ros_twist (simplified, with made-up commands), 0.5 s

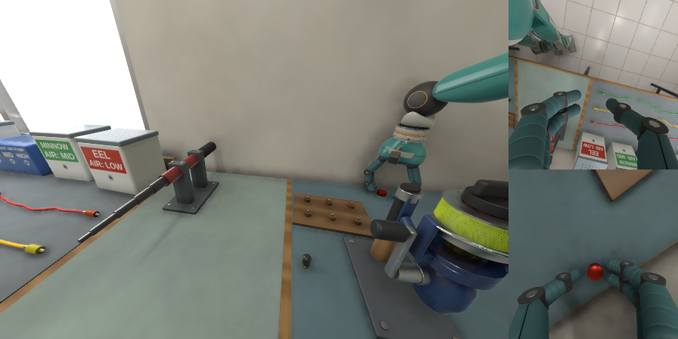R 496 -475 17, 3 2 -100, 88 48 4, 36, tips 0 -27 145, 12 26 146, -12 26 146. L 290 340 332, 1 -1 -100, 24 97 0, 36, tips 0 27 145, 12 -25 146, -12 -26 147. Base. Head -14 26. Camera 197 -23 274, 87 -22 -43, -25 -97 0

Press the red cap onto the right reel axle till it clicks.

right_twist: {linear: {x: 0.000, y: 0.000, z: 0.000}, angular: {x: 0.00, y: 0.00, z: 0.00}}
right_gripper: {position: 0.003}
right_thumb: {thumb_x: 0.000, thumb_y: 0.035, thumb_z: -0.008}
right_index: {index_x: 0.000, index_y: -0.029, index_z: -0.006}
right_middle: {middle_x: 0.000, middle_y: -0.028, middle_z: -0.006}
left_twist: {linear: {x: 0.000, y: 0.000, z: 0.000}, angular: {x: 0.00, y: 0.00, z: 0.00}}
left_gripper: {position: 0.036}
left_thumb: {thumb_x: 0.000, thumb_y: 0.000, thumb_z: 0.000}
left_index: {index_x: 0.000, index_y: 0.000, index_z: 0.000}
left_middle: {middle_x: 0.000, middle_y: 0.000, middle_z: 0.000}
cmd_vel: {linear: {x: 0.000, y: 0.000}, angular: {z: 0.000}}
head: {pan: 0.00, tilt: 0.00}
